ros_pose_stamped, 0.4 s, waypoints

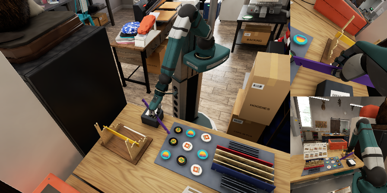R 221 -540 1026, 7 -4 -100, 18 -98 5, 2, tips 15 38 124, 24 56 125, 6 56 124. Base. Camera 831 -872 1845, -67 31 -68, 52 84 -13
pose: {position: {x: 0.2212, y: -0.5399, z: 1.0259}, orientation: {x: 0.995, y: 0.093, z: 0.032, w: 0.023}}
gripper: {position: 0.0025}
thumb: {thumb_x: 0.0152, thumb_y: 0.0383, thumb_z: 0.1239}
index: {index_x: 0.0236, index_y: 0.0561, index_z: 0.1251}
middle: {middle_x: 0.0062, middle_y: 0.0556, middle_z: 0.1242}
base: {forward: 0.0000, left: 0.0000, turn_left: 0.000}

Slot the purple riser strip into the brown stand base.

pose: {position: {x: 0.1896, y: -0.5935, z: 1.0044}, orientation: {x: 0.997, y: 0.083, z: 0.010, w: 0.001}}
gripper: {position: 0.0000}
thumb: {thumb_x: 0.0164, thumb_y: 0.0477, thumb_z: 0.1207}
index: {index_x: 0.0235, index_y: 0.0520, index_z: 0.1241}
middle: {middle_x: 0.0059, middle_y: 0.0520, middle_z: 0.1224}
